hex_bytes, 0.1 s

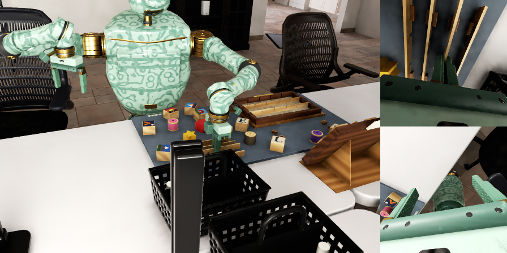R -435 487 1148, 0 100 -1, -93 0 38, 110. L 108 642 980, 0 100 0, 37 0 -93, 3. Base. Camera 681, 1 49 87, 100 -3 0

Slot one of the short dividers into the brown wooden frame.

80080080080080080000086A7BF75E80080D7ACFFB800800800
